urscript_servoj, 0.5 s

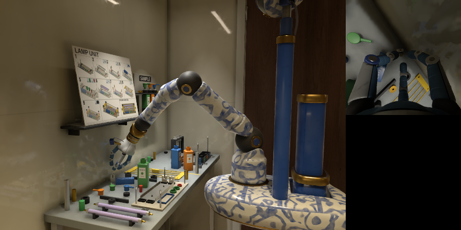R joints -36 44 -46 101 78 31 6, 668 47 78, 54 10 -84, 41 -90 16, 24, tips 0 -20 146, 17 10 147, -18 11 147. Torso joints 527. Base. Camera -36 1140 430, 35 -93 -8, -94 -35 0
servoj([-0.6289, 0.7609, -0.8035, 1.7638, 1.3668, 0.5441, 0.0995])
rq_move(211)
set_thumb([0.000, -0.020, 0.146])
set_index([0.017, 0.010, 0.147])
set_middle([-0.018, 0.011, 0.147])
set_torso([0.527])
set_base([0.000, 0.000, 0.0000])

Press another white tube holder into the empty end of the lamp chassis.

servoj([-0.5801, 0.7873, -0.7514, 1.7550, 1.4615, 0.5158, 0.0526])
set_thumb([0.000, -0.019, 0.146])
set_middle([-0.018, 0.011, 0.146])
